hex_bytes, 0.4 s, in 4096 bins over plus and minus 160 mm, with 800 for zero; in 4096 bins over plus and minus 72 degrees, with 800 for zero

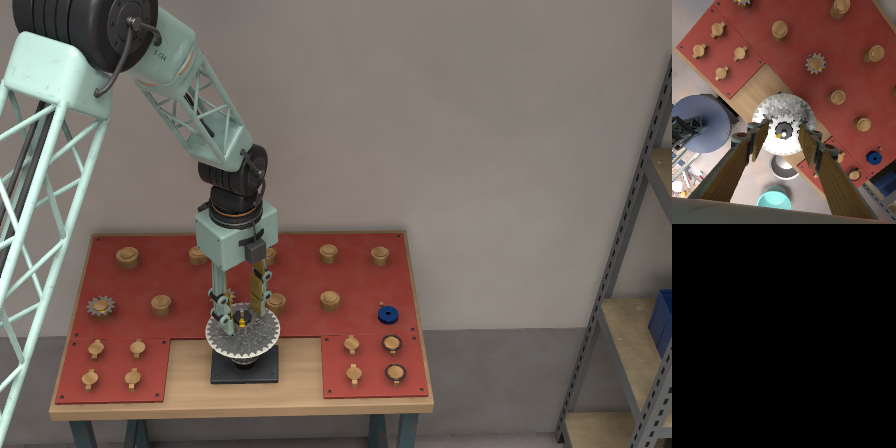R -140 1196 1135, 0 100 0, 75 0 66, 59. Base. Camera 1343, 2 65 76, 100 -3 0

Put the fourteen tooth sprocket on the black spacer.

7FB80A803800800800940800800800
